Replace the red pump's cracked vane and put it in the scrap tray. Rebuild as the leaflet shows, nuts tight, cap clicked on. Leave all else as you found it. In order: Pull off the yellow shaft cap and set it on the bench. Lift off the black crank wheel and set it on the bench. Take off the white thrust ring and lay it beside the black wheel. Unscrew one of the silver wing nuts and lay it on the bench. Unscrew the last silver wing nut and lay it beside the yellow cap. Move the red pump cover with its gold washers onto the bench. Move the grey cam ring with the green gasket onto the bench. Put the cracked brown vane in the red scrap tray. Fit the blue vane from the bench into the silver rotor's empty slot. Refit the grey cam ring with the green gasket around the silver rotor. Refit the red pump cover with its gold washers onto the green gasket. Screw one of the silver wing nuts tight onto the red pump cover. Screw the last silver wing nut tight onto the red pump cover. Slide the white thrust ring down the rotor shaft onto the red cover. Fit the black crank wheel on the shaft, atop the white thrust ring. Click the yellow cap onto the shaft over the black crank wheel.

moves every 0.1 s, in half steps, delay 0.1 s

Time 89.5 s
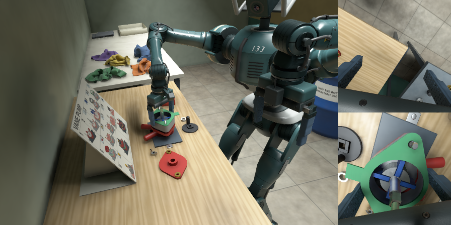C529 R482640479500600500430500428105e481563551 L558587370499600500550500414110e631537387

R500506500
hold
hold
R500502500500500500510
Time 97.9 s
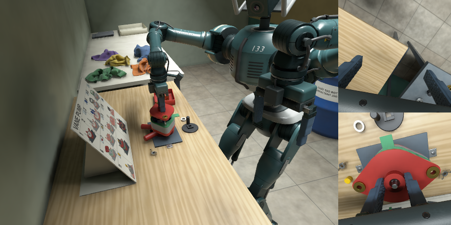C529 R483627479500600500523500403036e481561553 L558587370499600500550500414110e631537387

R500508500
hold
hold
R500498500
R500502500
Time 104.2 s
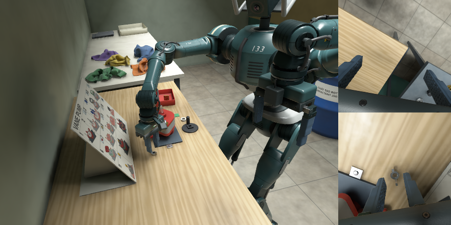C529 R473649440500600500436500423032e489575511 L558587370499600500550500414110e631537387

hold
R500508500
R500520500500502500500
R500530500
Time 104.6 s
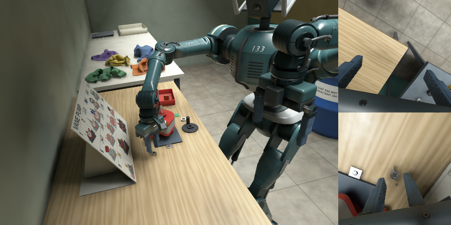C529 R473651440500600500436500423032e489576511 L558587370499600500550500414110e631537387

R499528498
R500520500
R500512500
hold
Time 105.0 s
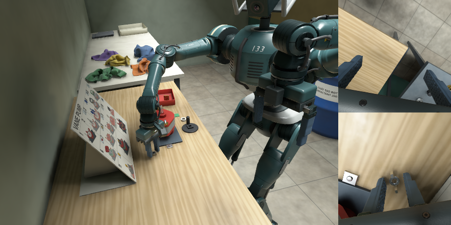C529 R473656440500600500436500423032e489579510 L558587370499600500550500414110e631537387

hold
R502500499500500500477
hold
hold
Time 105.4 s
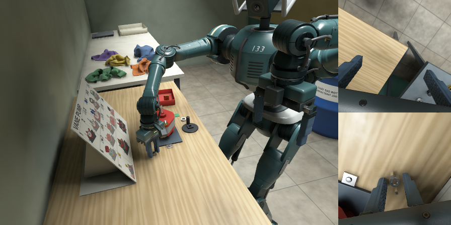C529 R473656440500600500436500423020e489579510 L558587370499600500550500414110e631537387

hold
hold
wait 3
R503464508
R508428514
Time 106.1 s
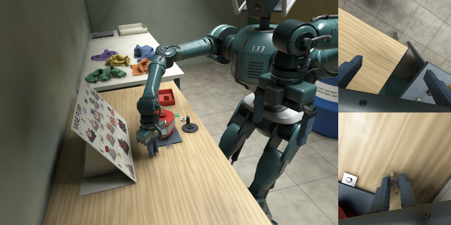C529 R473655440500600500436500423017e489577511 L558587370499600500550500414110e631537387

R514410527
R522412538
R526416547
R532424556
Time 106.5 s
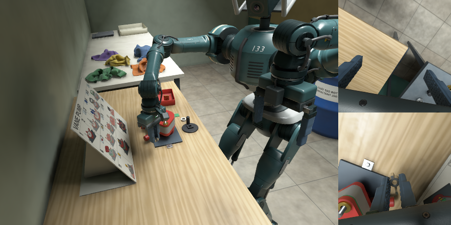C529 R477637446500600499436499423017e485565521 L558587370499600500550500414110e631537387

R536436565e491446567
R539452568
R532488556
R520524535
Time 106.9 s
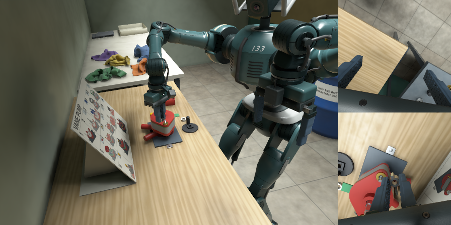C529 R484625460499600499436499423017e484557535 L558587370499600500550500414110e631537387

R509528516
hold
hold
hold
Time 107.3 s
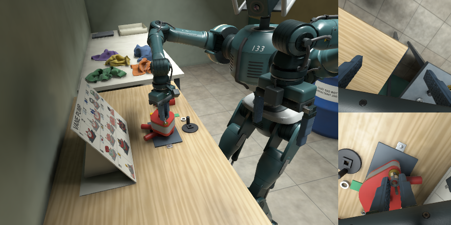C529 R486629463500600500436500423017e483558536 L558587370499600500550500414110e631537387

hold
R502504499
R502508499
R500512500
hold
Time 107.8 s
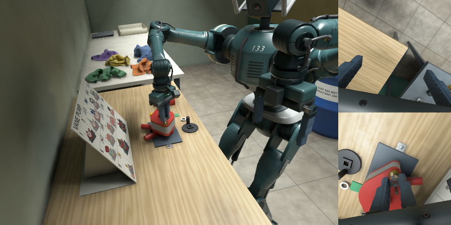C529 R486630462500600500436500423017e483559536 L558587370499600500550500414110e631537387

hold
R500500500
hold
R500502500
R500508500
R500512500
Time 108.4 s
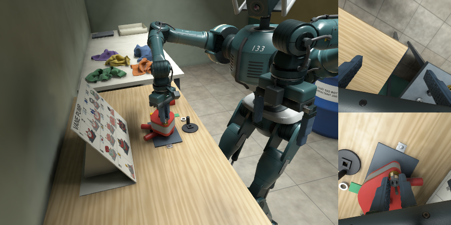C529 R486631463500600500436500423017e483559536 L558587370499600500550500414110e631537387

R500510500
hold
hold
R500504500498544501500
R498504501498588501500
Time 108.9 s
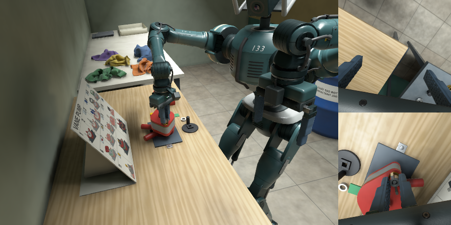C529 R486632463500600500434500425017e483559536 L558587370499600500550500414110e631537387

R498504501498608501500e507482495
R498504501500602500523
R498504501500566500500
hold
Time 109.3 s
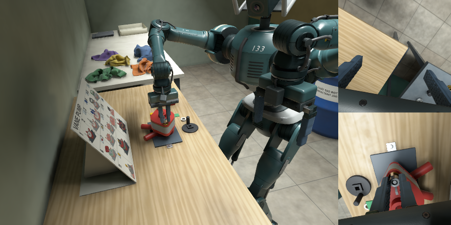C529 R486632463500600500401500486022e484557535 L558587370499600500550500414110e631537387

hold
hold
hold
R500498500
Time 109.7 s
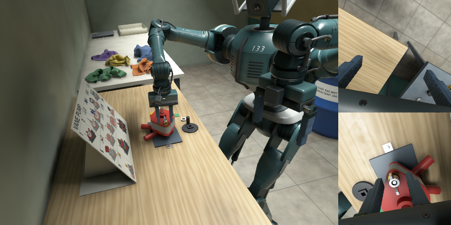C529 R486632463500600500400500491040e484556535 L558587370499600500550500414110e631537387

R502486499
R501476502
R504480517
R512492531
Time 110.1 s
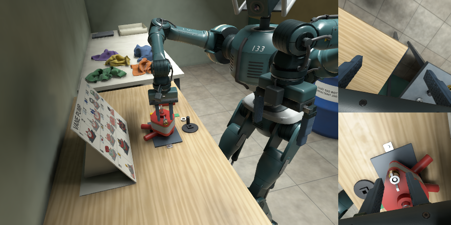C529 R487629464500600500400500491040e484555537 L558587370499600500550500414110e631537387

R524500534
R534502527
R543500509
R545500488
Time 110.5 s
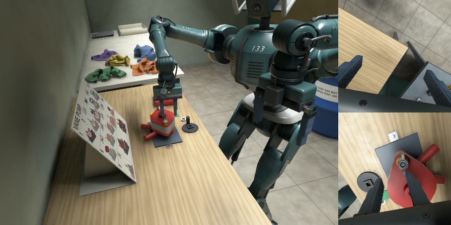C529 R493629469499600500400499491040e484553541 L558587370499600500550500414110e631537387

R536500457
R516502437e512500435
R490502441500500500500
R468500462
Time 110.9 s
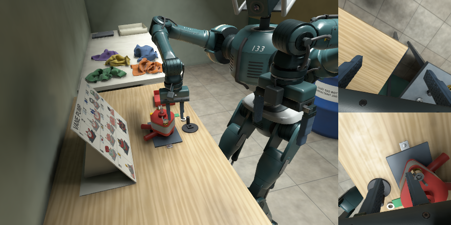C529 R496629459500600500400500491040e486553530 L558587370499600500550500414110e631537387

R456500490
R455500512
R466500542
R485502562
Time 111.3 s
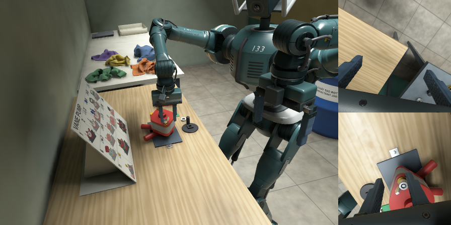C529 R488629460500600500400500491040e485555534 L558587370499600500550500414110e631537387

R510502559
R532502541
R544500510
R545500488
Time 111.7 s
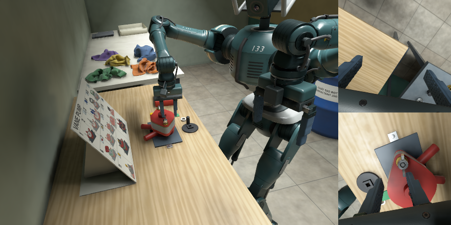C529 R493629469499600500400499491040e484553541 L558587370499600500550500414110e631537387

R534500458
R516500437
R490500441
R469500460
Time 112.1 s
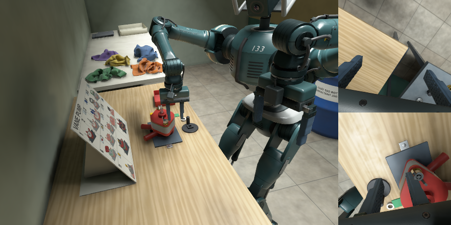C529 R496629459500600500400500491040e486554531 L558587370499600500550500414110e631537387

R456500490
R455500512e496500518
R465500540
R482500562
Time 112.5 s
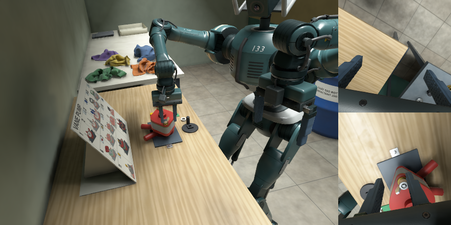C529 R488629460500600500400500491040e485555533 L558587370499600500550500414110e631537387

R511502561
R532502541
R544500510
R545500488
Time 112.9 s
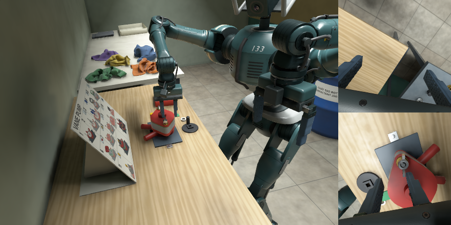C529 R493630469499600500400499491040e484553541 L558587370499600500550500414110e631537387

R534500458
R515500438
R490500441
R469500460
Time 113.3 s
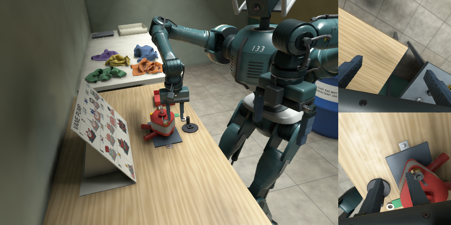C529 R496630459500600500400500491040e486554530 L558587370499600500550500414110e631537387

R456502490
R455502512
R466500542e491496543
R484500563e491490560
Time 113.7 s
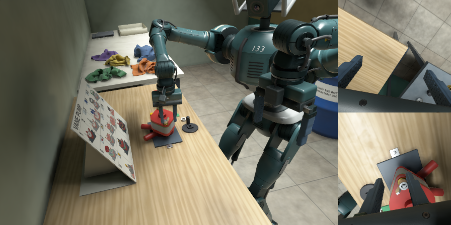C529 R488630460500600500400500491040e485556533 L558587370499600500550500414110e631537387

R510500559e495486552
R532502541e500488532
R544502510
R545502488
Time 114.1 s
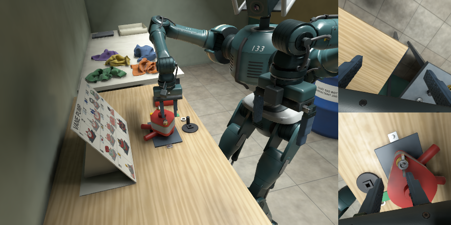C529 R493630469499600499400499491040e484553541 L558587370499600500550500414110e631537387

R534500458
R516500440
R490500441
R468500459
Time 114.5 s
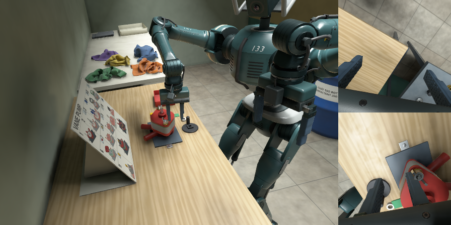C529 R496630459500600500400500491040e486554530 L558587370499600500550500414110e631537387

R455500488
R455500510
R467500526
R484502533
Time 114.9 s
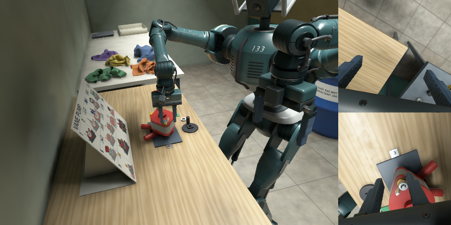C529 R488630459500600500400500491040e485556532 L558587370499600500550500414110e631537387

R489512525
R488522511
R492518503
R497508500
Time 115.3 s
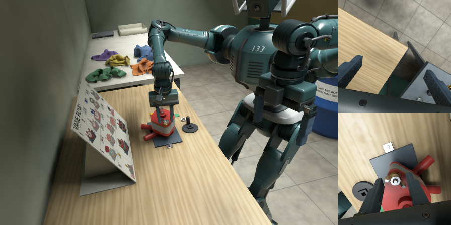C529 R486633463500600500400500491040e484557535 L558587370499600500550500414110e631537387

hold
hold
R502498499500474500500e502496499
R502498499500452500469
R502498499500462500500
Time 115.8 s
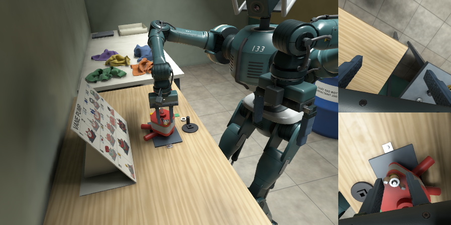C529 R486633463499600500402499479040e484557535 L558587370499600500550500414110e631537387

R500500500502484499500
hold
hold
hold
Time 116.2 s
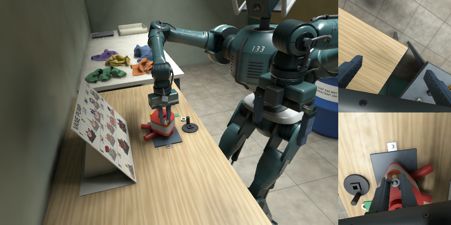C529 R486633463500600500405500467017e484558535 L558587370499600500550500414110e631537387

hold
hold
R500500500500516500500
R500500500500532500500
R500500500498540501500
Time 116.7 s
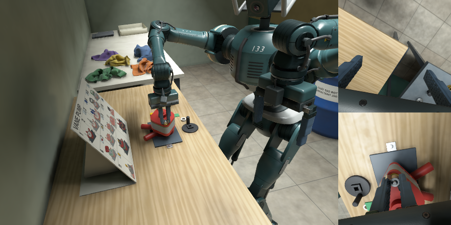C529 R486633462500600500402500481017e484558535 L558587370499600500550500414110e631537387

R500500500498540501500
R500500500500538500500
R500500500500538500500
R500500500500540500500
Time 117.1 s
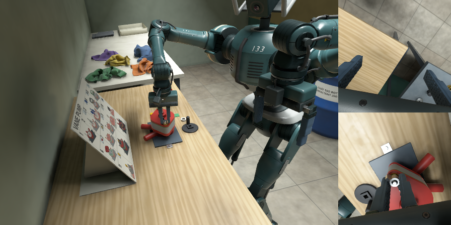C529 R486633462500600500400500505017e484557535 L558587370499600500550500414110e631537387

R500500500498540501500
R500500500498540501500e505488497
R500500500500540500500
R500500500500530500500
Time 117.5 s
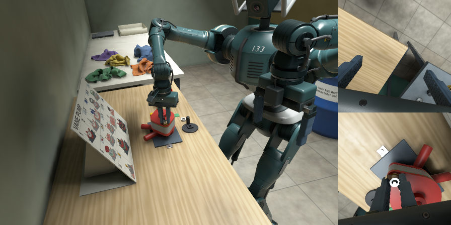C529 R486633462500600500405500532017e485555534 L558587370499600500550500414110e631538387

R500500500500522500500
R500500500500516500500
R500500500500516500500
R500500500500498500500
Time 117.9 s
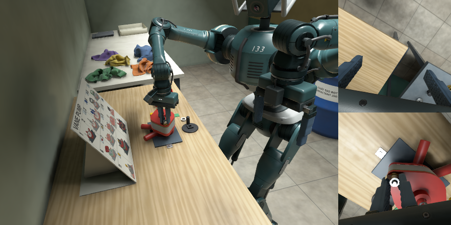C529 R486633462500600500409500542017e485555534 L558587370499600500550500414110e631537387

hold
hold
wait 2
R500500500500498500527
hold
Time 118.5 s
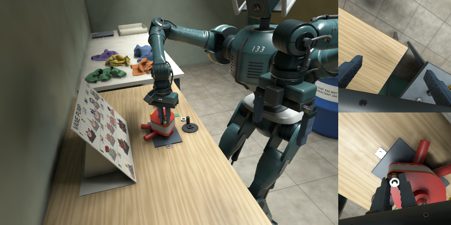C529 R486633462500600500408500540017e485555534 L558587370499600500550500414110e631537387

hold
hold
hold
hold
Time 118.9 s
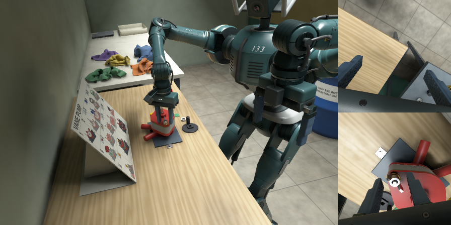C529 R486633462500600500408500539044e485555534 L558587370499600500550500414110e631537387

R500494500
R500462500500498500500
R499426506500494500488
R496414525500480500500
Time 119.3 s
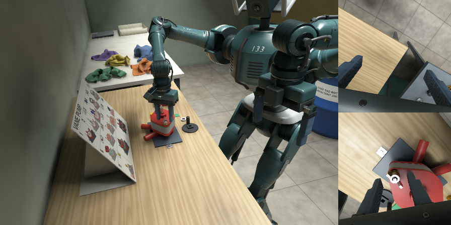C529 R486625463500600500407500538043e486552536 L558587370499600500550500414110e631537387

R494426551500466500500
R488460577502456499500
R487494595502450499500
R485520599502444499500e496520598
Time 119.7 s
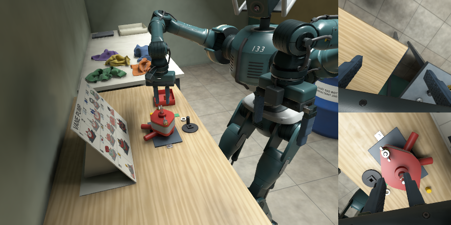C529 R484616478500600500400500509032e485550552 L558587370499600500550500414110e631538387

R487534595502442499500e501526595
R487546593502440499500e504536588
R488554590502440499500e508542587
R488560587502440499500e512544582
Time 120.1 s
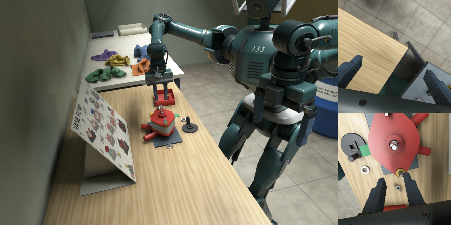C529 R481625497500600500406500466032e486557571 L558587370499600500550500414110e631538387

R489564584502442499500e516544577
R488570577502446499500e518544570
R490576569500450500500e519542558
R494576553500460500500
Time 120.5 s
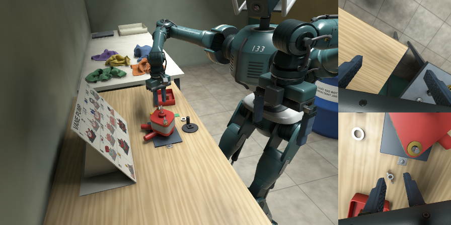C529 R478642515500600500429500430032e490566586 L558587370499600500550500414110e631537387

R496568535500470500500
R498542518500482500500
R499516506
hold
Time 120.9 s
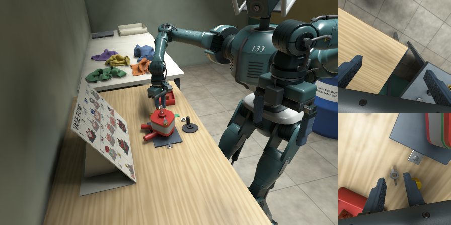C529 R478649519500600500437500422032e491571589 L558587370499600500550500414110e631537387

hold
R500512500502506499500
R502526499502508499500
R502530499500506500500e496518498
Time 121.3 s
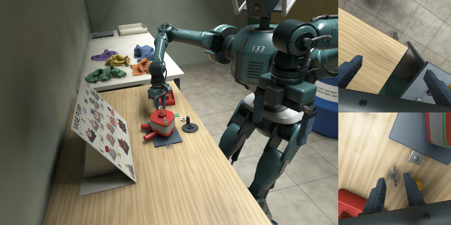C529 R478653518500600500434501425032e490571588 L558587370499600500550500414110e631537387

R502524499e498520501
R500516500
R500508500
hold
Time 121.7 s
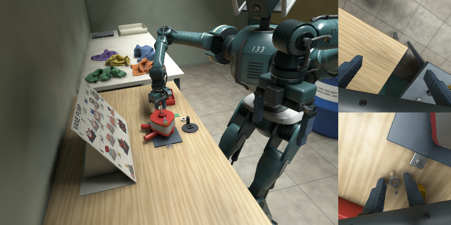C529 R478656518500600500434500425032e490574588 L558587370499600500550500414110e631538387

hold
R500500500500500500477
hold
hold
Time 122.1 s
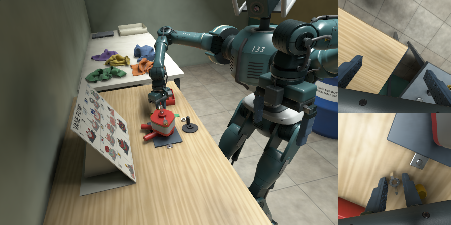C529 R478656518500600500434500425018e490574588 L558587370499600500550500414110e631538387

hold
hold
hold
R501464494
R500430486
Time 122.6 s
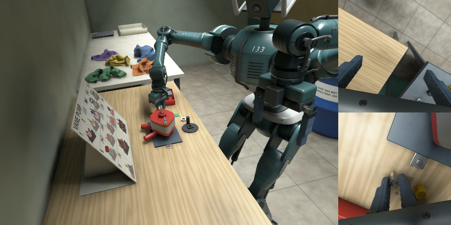C529 R478653518500600500434500425017e490573588 L558587370499600500550500414110e631538387

R500410473
R501412463502498499500
R498416452
R498422442e483458448
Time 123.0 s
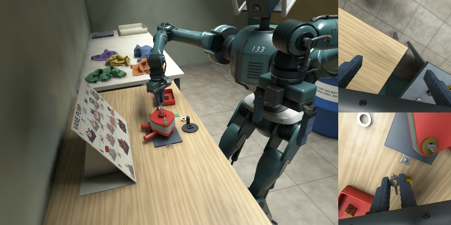C529 R478635511500600500435500424017e489567584 L558587370499600500550500414110e631538387

R499432432500498500500e482458440
R499450427e481466432
R500490441e484486443
R501524463
